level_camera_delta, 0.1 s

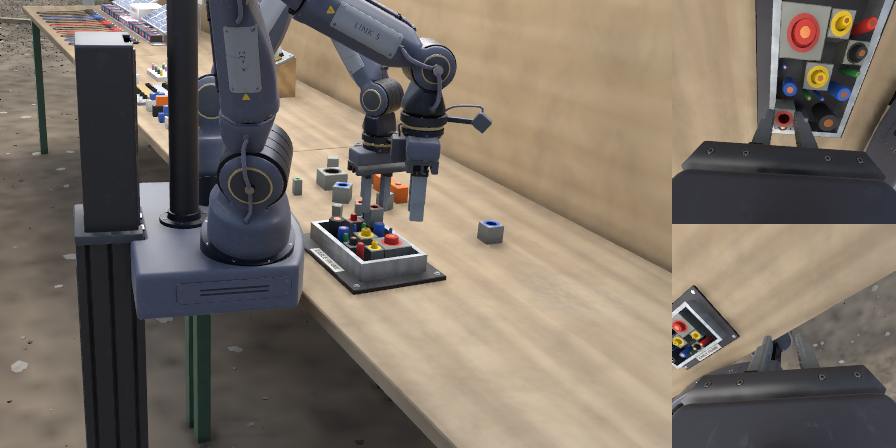R 146 451 1279, 0 100 0, -3 0 -100, 33. L 108 594 1696, 0 100 0, -90 0 -43, 28. Base. Camera 1534, 2 35 94, 100 -5 0

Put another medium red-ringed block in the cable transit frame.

R500500500 L500506500500500500490 B500500500
